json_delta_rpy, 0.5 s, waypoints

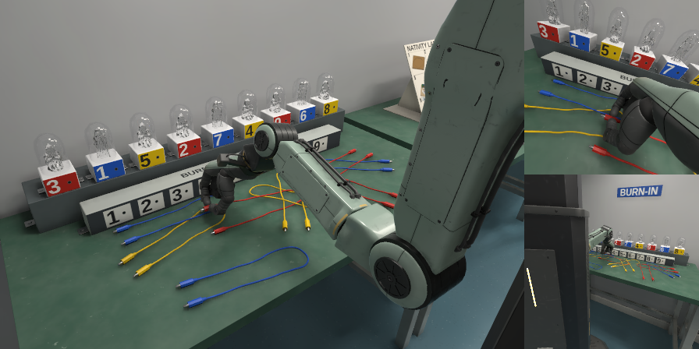R 530 -185 32, 22 29 -93, 81 -59 0, 0, tips 22 43 128, 25 67 131, 8 53 79, -13 51 70. Base. Camera 136 427 554, 34 -79 -51, -92 -39 0

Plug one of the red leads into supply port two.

{"arm": {"position": {"x": -0.1, "y": 0.0, "z": 2.6}, "rotation": {"roll": 0.1, "pitch": 0.0, "yaw": 0.0}, "thumb": {"thumb_x": 1.1, "thumb_y": 8.9, "thumb_z": -4.2}, "index": {"index_x": 1.6, "index_y": -8.9, "index_z": -5.0}, "middle": {"middle_x": 0.0, "middle_y": 1.0, "middle_z": -2.0}, "ring": {"ring_x": 0.0, "ring_y": 0.8, "ring_z": -1.8}}}
